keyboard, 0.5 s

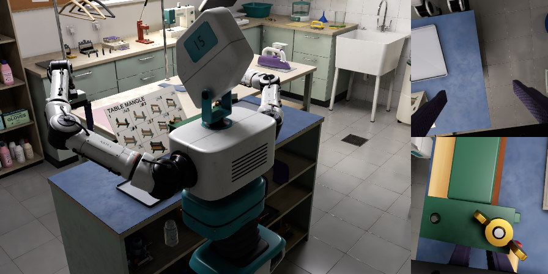R 76 819 1793, -2 97 -23, -70 16 70, 21. L -487 633 1301, 0 100 0, -70 0 -71, 128. Base. Camera 922, -1 44 90, 100 2 0

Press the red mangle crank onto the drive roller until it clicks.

R> a7 s8 x21
